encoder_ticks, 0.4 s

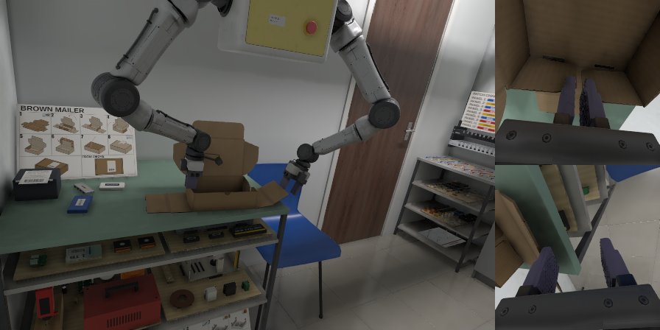R joints -31 35 -30 98 35 -42 25, 99 -229 863, 2 36 -93, -7 -93 -36, 56. L joints -7 38 -66 106 7 -72 -25, 129 189 893, 1 7 -100, -100 7 0, 11. Torso joints 669. Base. Camera -872 464 1332, 85 -42 -31, -40 -91 13
1691,2442,1703,3161,2447,1569,2334,56,1972,2484,1293,3253,2125,1234,1761,11,669,0,0,2048

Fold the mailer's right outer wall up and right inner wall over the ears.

1669,2439,1715,3227,2409,1527,2373,57,1973,2481,1293,3242,2126,1242,1759,13,668,0,0,2048
